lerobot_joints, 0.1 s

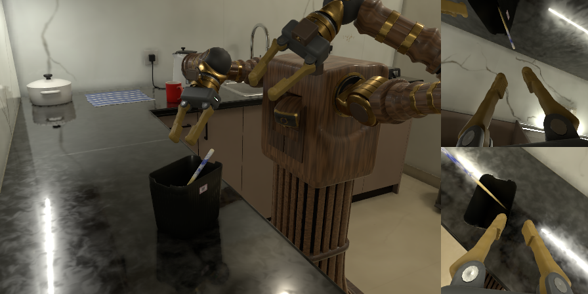R joints 98 -1 100 83 61 72 59, 533 167 1030, 58 40 -71, 51 -86 -7, 32. L joints 153 75 69 122 -94 -81 83, 442 360 1176, 77 3 -63, -40 80 -45, 30. Torso joints 309. Camera 785 910 1301, -39 -85 -35, -91 42 0
{"right_j1.pos": 98.2, "right_j2.pos": -0.7, "right_j3.pos": 99.8, "right_j4.pos": 83.2, "right_j5.pos": 61.0, "right_j6.pos": 71.7, "right_j7.pos": 58.7, "right_grip.pos": 32, "left_j1.pos": 153.2, "left_j2.pos": 75.5, "left_j3.pos": 69.3, "left_j4.pos": 121.6, "left_j5.pos": -93.6, "left_j6.pos": -81.5, "left_j7.pos": 83.0, "left_grip.pos": 30, "t1.pos": 308.6}

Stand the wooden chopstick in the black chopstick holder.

{"right_j1.pos": 100.5, "right_j2.pos": 2.9, "right_j3.pos": 102.6, "right_j4.pos": 87.7, "right_j5.pos": 63.9, "right_j6.pos": 75.3, "right_j7.pos": 58.5, "right_grip.pos": 32, "left_j1.pos": 153.3, "left_j2.pos": 75.5, "left_j3.pos": 69.3, "left_j4.pos": 121.6, "left_j5.pos": -93.6, "left_j6.pos": -81.5, "left_j7.pos": 82.9, "left_grip.pos": 30, "t1.pos": 308.3}
